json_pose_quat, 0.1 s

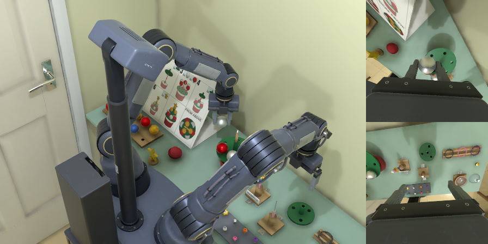R 444 -278 280, 0 0 -100, -2 -100 0, 110. L 490 115 198, 0 0 -100, 72 -69 0, 43. Base. Camera -499 -785 1497, 47 54 -70, 76 -65 2
{"right": {"position": [0.444, -0.278, 0.280], "rotation": [0.001, -1.000, 0.009, -0.001], "gripper": 0.110}, "left": {"position": [0.490, 0.115, 0.198], "rotation": [0.000, -0.920, -0.391, 0.001], "gripper": 0.043}, "base": [0.000, 0.000, 0.000]}

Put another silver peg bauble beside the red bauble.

{"left": {"position": [0.496, 0.094, 0.188], "rotation": [-0.002, -0.920, -0.391, 0.001], "gripper": 0.034}}
